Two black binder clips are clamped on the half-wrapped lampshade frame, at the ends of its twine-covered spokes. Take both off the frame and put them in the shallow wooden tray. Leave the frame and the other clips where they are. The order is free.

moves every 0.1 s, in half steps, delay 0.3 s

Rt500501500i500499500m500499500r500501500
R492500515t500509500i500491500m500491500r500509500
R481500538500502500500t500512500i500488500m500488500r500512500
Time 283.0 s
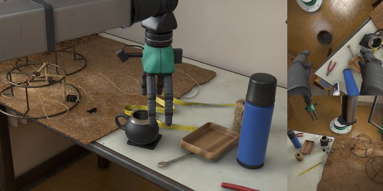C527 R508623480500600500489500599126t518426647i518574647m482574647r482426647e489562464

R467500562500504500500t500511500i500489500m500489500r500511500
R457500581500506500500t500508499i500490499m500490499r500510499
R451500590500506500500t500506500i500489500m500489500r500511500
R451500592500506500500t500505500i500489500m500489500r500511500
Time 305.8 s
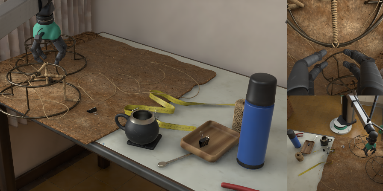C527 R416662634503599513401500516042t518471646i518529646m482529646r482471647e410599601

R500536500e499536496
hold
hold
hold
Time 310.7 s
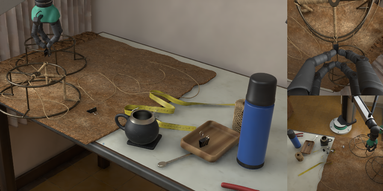C527 R416645634503599514401500516002t518496643i518514645m482504646r482495645e410584601

R586500447498504500500
R591500442496504499500
R593502442
R592502444498502500500
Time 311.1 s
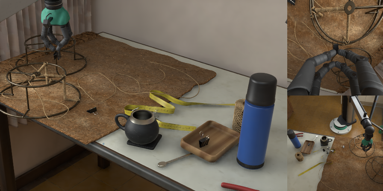C527 R428645627503599513401501517002t518496644i518514645m482504646r482495645e419584596

R593500442496504499500
R591500442496504499500
R590500444496504499500
R591500442
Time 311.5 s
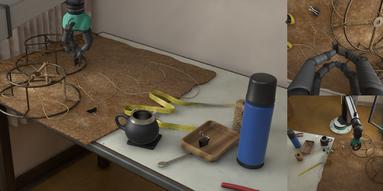C527 R449645614503599511402501519002t518496644i518514645m482504646r482495645e437584585

R593500442498502500500
R593500442496504499500
R590502444496504499500
R590500444498504500500
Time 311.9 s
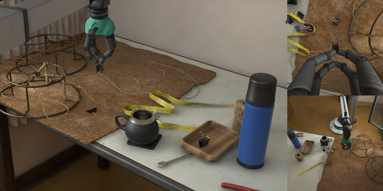C527 R469645601504600509402502521002t518496644i518514645m482504646r482495645e455584574

R593500442498504502500
R591500442496504501500
R590502444
R593500442498502500500
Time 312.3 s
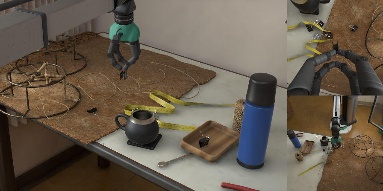C527 R489645588503600507403502524002t518496644i518514645m482504646r482495645e473584563

R593500442498504500500
R592500444496504501500
R590500444
R593500442498502500500
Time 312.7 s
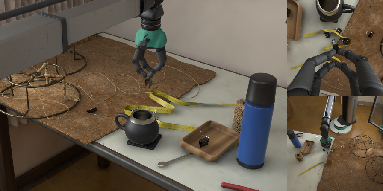C527 R509646575503600505404501526002t518496644i518514645m482504646r482495645e492584553

R591500442498504500500
R591500442498504502500
R593500442498504502500
R593500442498504502500i500466478
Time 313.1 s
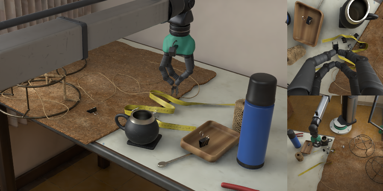C527 R530646562502600503404501529002t518496644i518514645m482504646r482495645e510584543

R586500445
R570500457498502500500
R548500470498502500500
R522500485
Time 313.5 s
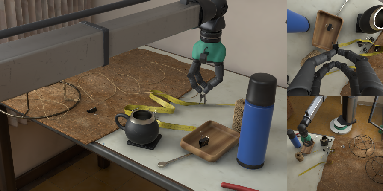C527 R550646550501600501405500531002t518496644i518514645m482504646r482495645e530584532

R507500495
hold
hold
R500500500
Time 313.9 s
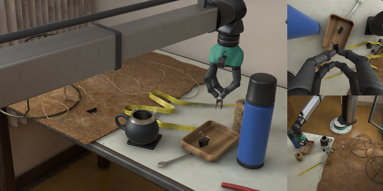C527 R559646544500600500405500532002t518496644i518514645m482504646r482495645e540584526

hold
R500508500e502508500
R500522500e502522500
R500538500e502536500
R500550500e502544500
R500560500e502544500
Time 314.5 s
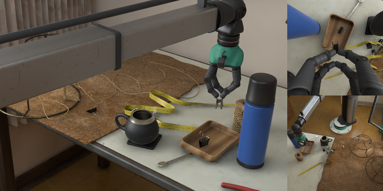C527 R559646544501600500405500532002t518496644i518514645m482504646r482495645e540585526

R500558500e502544500
R500556500e502544500
R500556500e502544500
R500556500e502544500
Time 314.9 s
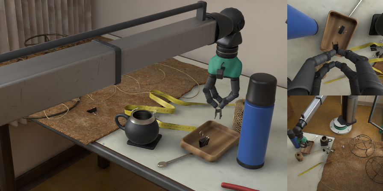C527 R559655544501600500405500532002t518496644i518514645m482504646r482495645e540594526

R500556500e502544500
R500548500e502544500
R500534500e502534502
hold
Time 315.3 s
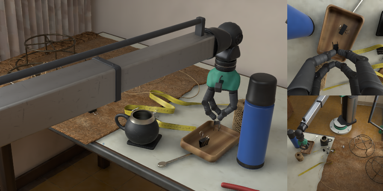C527 R559665544500600500405500532002t518496644i518514645m482504646r482495645e540604526

R500500500
R500498500500500502500
hold
hold
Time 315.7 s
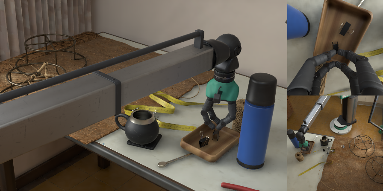C527 R559672544501600500405500532002t518496644i518514645m482504646r482495645e540611526

Rt500512494i500476487m500474484r500525485
Rt500503499i500494498m500493498r500506498
Rt500499500i500501500m500501500r500499500
Rt500498500i500502500m500502500r500498500
Rt500498499i500502499m500503499r500498499
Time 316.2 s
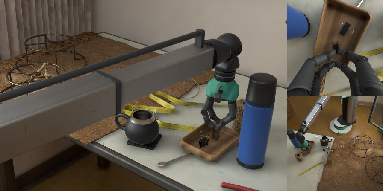C527 R559672544500600500405500532002t518496644i518514645m482504646r482495645e541610527

Rt500497499i500501499m500506499r500494499
Rt500486500i500511500m500518500r500484500
Rt500477501i500519500m500523501r500479501
Rt500479501i500518500
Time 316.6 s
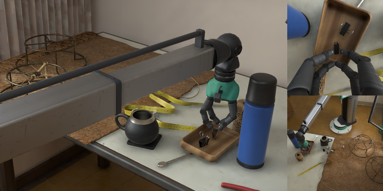C527 R559672544500600500405500532015t518490645i518521646m482507646r482492646e541610527

Rt500491500i500508500m500511500r500490500
Rt500500501i500498500
Ri500494501r500498500
Ri500493500
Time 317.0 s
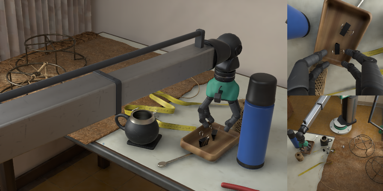C527 R559672544500600500405500532051t518469646i518536646m482527647r482474646e541610527

hold
hold
Ri500499500
hold
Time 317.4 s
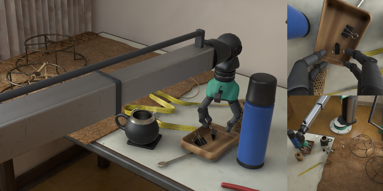C527 R559672544500600500405500532048t518469647i518534647m482531647r482469646e541610527

hold
R500500500
R500490500e498490500
R500474500e498474500
R500458500e498462500
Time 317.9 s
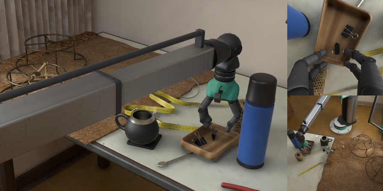C527 R559672544500600500405500532046t518469647i518531646m482531647r482469646e541610527

R500446500e498456500
R500442500e498456500
R500444500e498456500
R500442500e498456500
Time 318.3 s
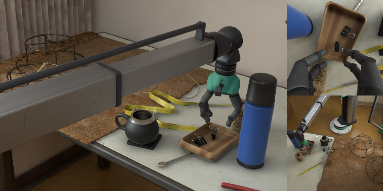C527 R559666544500600500405500532046t518469647i518531646m482531647r482469646e541606527

R500444500e498456500
R500446500e498456500
R500454500e498456500
R500470500e498470500
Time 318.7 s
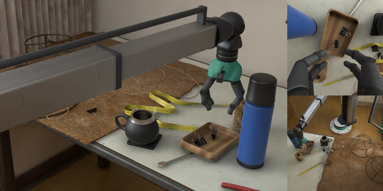C527 R559656544500600500405500532046t518469647i518531646m482531647r482469646e541595527

hold
hold
hold
hold
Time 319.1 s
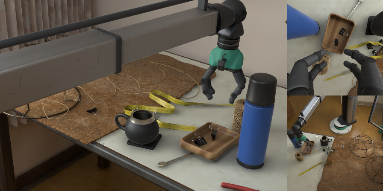C527 R558648544500600500405500532046t518469647i518531646m482531647r482469646e541586527

hold
hold
hold
hold
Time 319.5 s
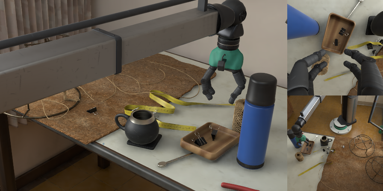C527 R559648544500600500405500532046t518469647i518531646m482531647r482469646e541587527

hold
hold
hold
hold
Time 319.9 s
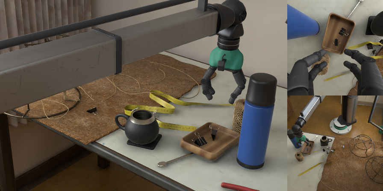C527 R559648544500600500405500532046t518469647i518531646m482531647r482469646e541587527

done
